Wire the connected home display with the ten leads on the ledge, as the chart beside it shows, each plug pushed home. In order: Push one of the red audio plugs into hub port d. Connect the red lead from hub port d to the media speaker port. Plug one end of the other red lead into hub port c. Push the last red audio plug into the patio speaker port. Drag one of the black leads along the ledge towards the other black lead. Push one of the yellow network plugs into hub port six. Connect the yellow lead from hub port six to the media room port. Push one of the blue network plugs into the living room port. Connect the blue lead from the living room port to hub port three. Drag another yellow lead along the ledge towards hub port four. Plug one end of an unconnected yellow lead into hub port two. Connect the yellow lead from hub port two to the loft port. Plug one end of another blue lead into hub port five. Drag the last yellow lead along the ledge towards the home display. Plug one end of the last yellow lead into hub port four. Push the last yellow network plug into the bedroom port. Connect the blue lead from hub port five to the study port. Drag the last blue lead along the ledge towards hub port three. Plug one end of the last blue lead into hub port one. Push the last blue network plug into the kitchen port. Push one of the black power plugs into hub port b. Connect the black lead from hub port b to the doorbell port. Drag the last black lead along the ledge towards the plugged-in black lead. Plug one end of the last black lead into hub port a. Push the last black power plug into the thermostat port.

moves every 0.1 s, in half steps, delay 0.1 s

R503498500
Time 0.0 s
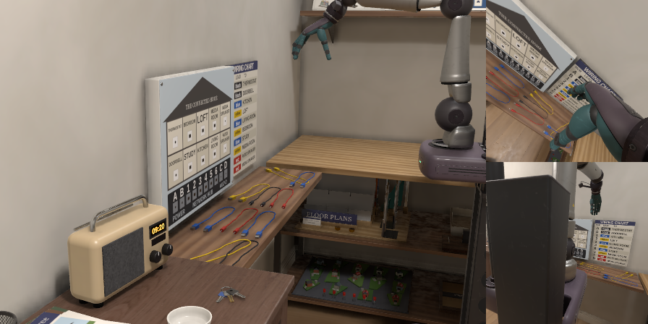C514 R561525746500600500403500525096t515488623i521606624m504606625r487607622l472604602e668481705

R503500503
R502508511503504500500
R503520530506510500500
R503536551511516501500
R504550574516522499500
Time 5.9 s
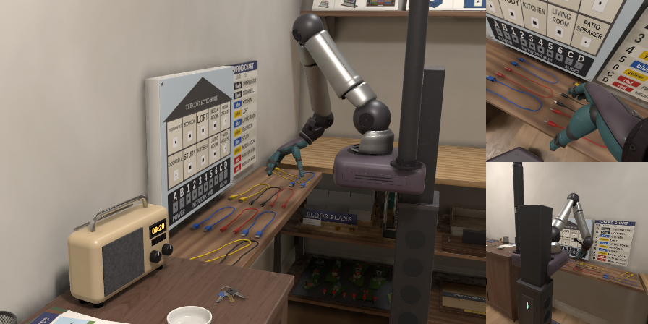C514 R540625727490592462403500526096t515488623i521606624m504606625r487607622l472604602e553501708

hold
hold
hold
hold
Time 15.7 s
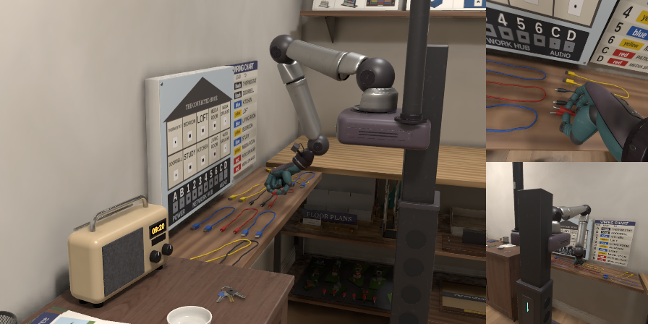C514 R528645725474592470424500565001t517535606i519556608m506545563r490543556l478542551e535518733

R468482507501548501500
R468480507501548501500
R470482505500548500500
R468480507500548500500
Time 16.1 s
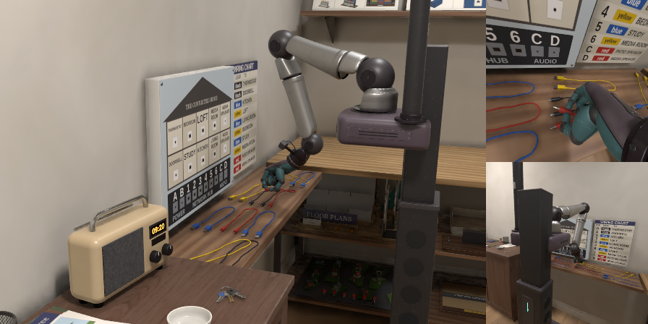C514 R522642726467592479445500584001t517535606i519556608m506545563r490543556l478542551e534513729

R468482507500548500500e481472458
R468482507500548500500
R467482508500548500500m500500499
R467482508500548500500t502511494i502489494
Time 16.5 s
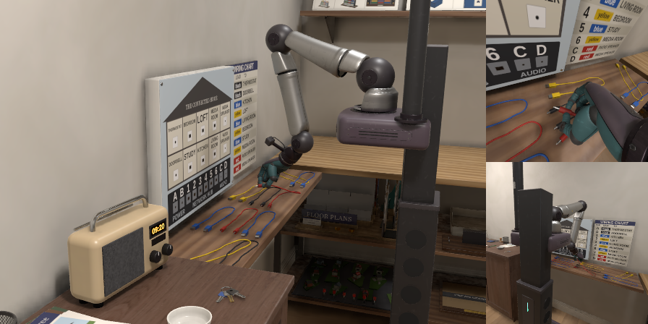C514 R517639728462592488471500596001t517535606i519556608m506545563r490543556l478542551e531509723

R467480508501548499500t502509495i502491495
R470480508501548499500
R468480507501550499500t502510495i502490495
R468482507499550499500t501509495i501491495
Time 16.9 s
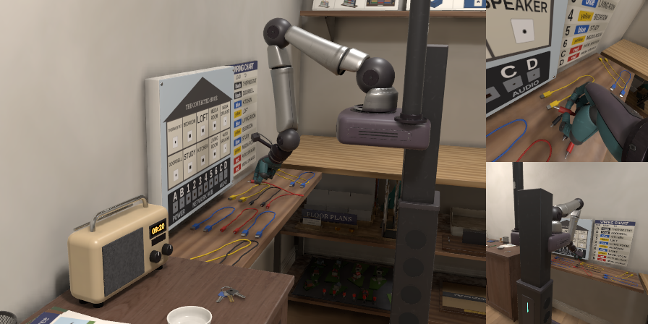C514 R511636730461592500498500600001t518535606i519556608m506545562r490543556l478542551e529504715

R464482508499548499500t501510495i501490495
R463484509499544499500i502491495
R461486510499540499500t501509495i502491495
R455488513499534499500
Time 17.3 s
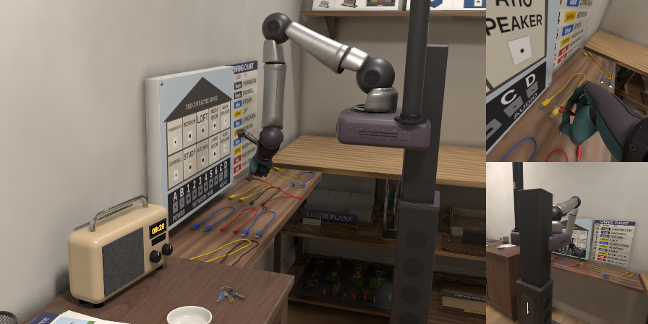C514 R504633732463592510527500596001t518535606i520556608m506545562r490543556l478542551e528501710

R451490514499526499500
R454492514500518500500
R462494512
R478496509
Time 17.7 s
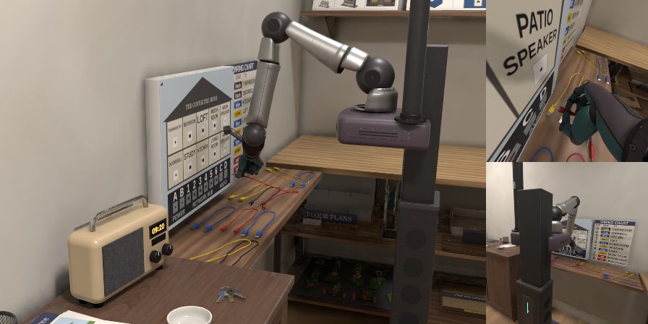C514 R496632735464592514537500593001t518535606i519556608m506545562r490543556l478542551e527501709

R491498505
hold
hold
hold
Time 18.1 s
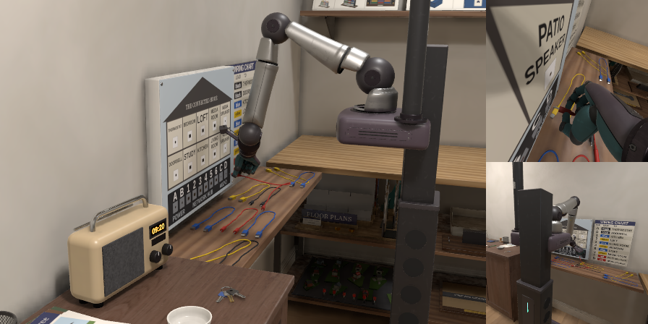C514 R495632735464592514537500593001t518535606i519556608m506545562r490543556l478542551e527501709

hold
hold
hold
hold
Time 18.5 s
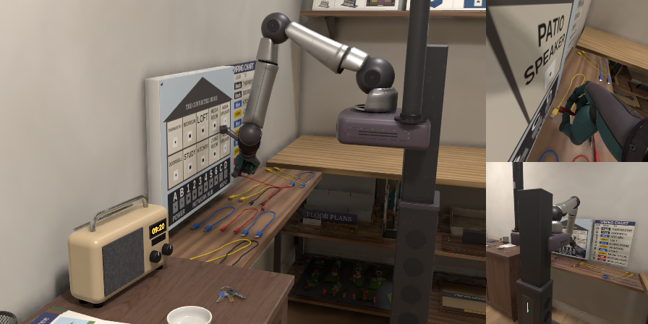C514 R495632735464592514537500593001t518535606i519556608m506545562r490543556l478542551e527501709

hold
hold
hold
hold
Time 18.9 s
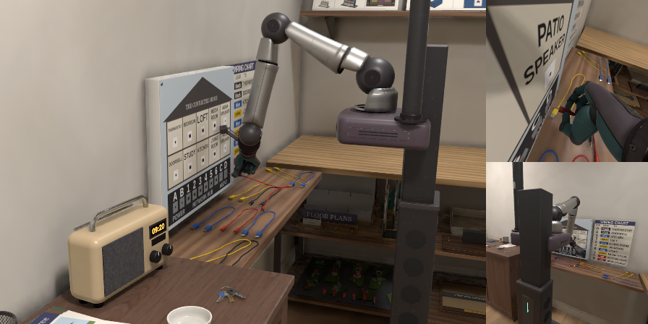C514 R495632735464592514537500593001t518535606i519556608m506545562r490543556l478542551e527501709

hold
hold
R496504504501506504500
R490510509504510510500
R487510509
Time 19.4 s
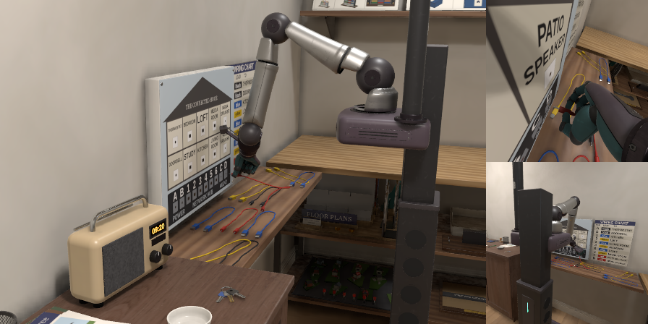C514 R495633736463592515538500592001t518535606i519556608m506545562r490543556l478542551e527502709

R488504508
R491498505
R493496504
R493494504501500501500
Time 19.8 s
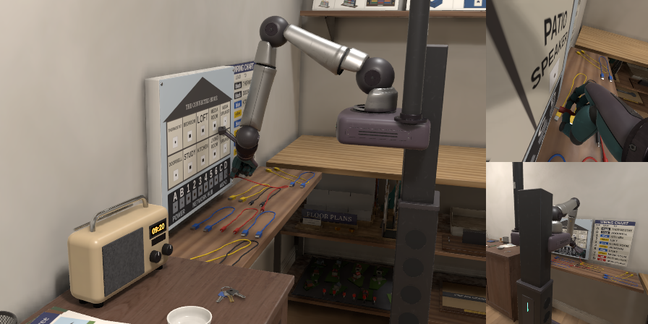C514 R493634737461591517541500591001t518535606i519556608m506545562r490543556l478542551e526504709

R490492504503500500500t503512494i502489493
R490492504t503514493i502487492
Rt504516492i503486491
Rt504517490i503484489
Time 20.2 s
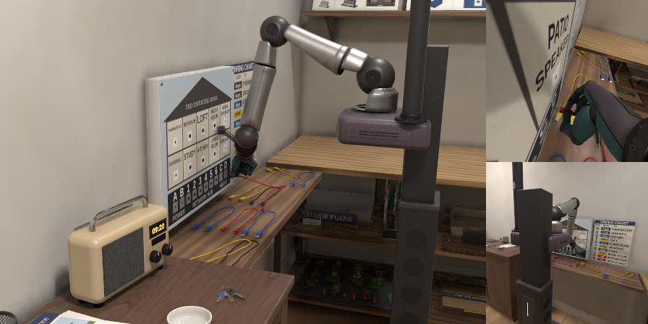C514 R492633737461590518541499591000t517535606i519556608m506545562r490543556l478542551e526504709

Rt505519489i504482488
Rt505520488i504481487
hold
hold
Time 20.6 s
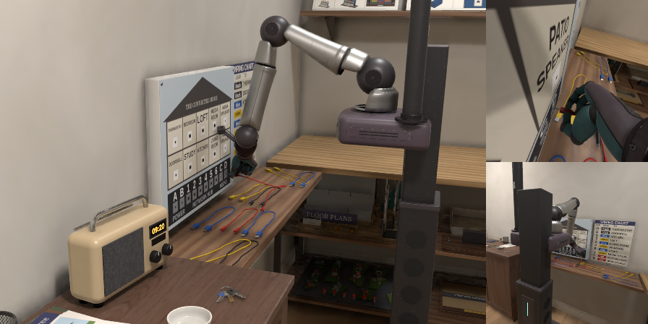C514 R492633737461590518541499591000t516536606i519556608m506545562r490543556l478542551e526504709

hold
R499500501
R504504499499500501500
R511504498
R516504497
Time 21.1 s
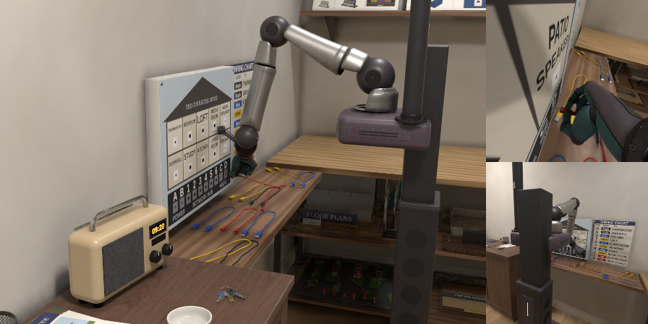C514 R493633737461590518541500591000t517535606i519556608m506545562r490543556l478542551e526504709

Rt504518489i504483488
Rt503514493i503487492r500501499l500501499
Rt502509496i502491495m500500499
Rl500500499
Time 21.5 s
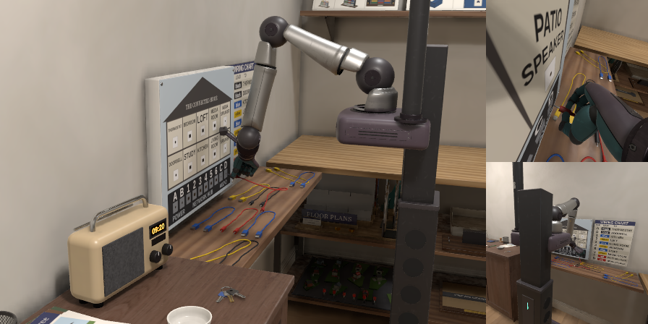C514 R494634736461590518541500591000t519535606i519556608m506545562r490543556l478542551e526504709

Rt501509496
Rm500500501
hold
hold
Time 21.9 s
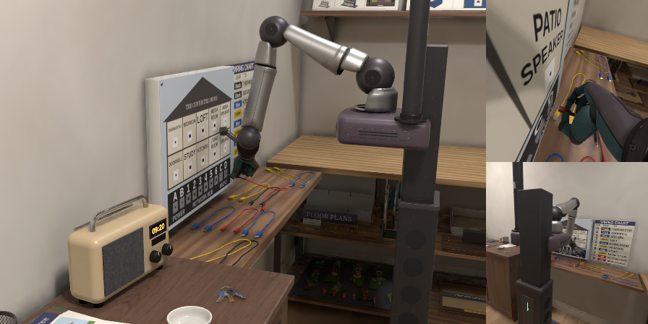C514 R494634736461590518541500591001t519535606i520556608m506545562r490544555l478542550e526504709

hold
R501498501499496496500
R498498504499492493500
R494498505499492493500
R493498504
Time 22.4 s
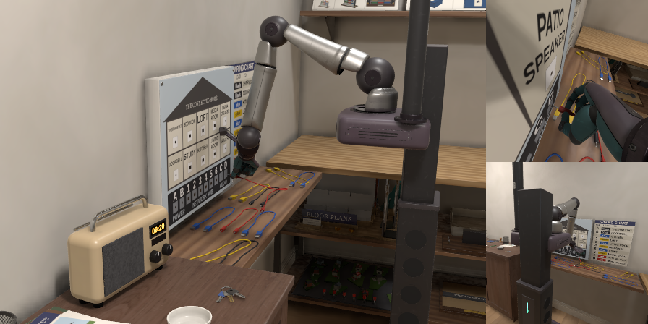C514 R494634737463591516539499592001t519535606i520556608m506545563r490544555l478542550e526503709

R493498504
R493496504
R491494502
R490492504t501511494i501489493l501500501
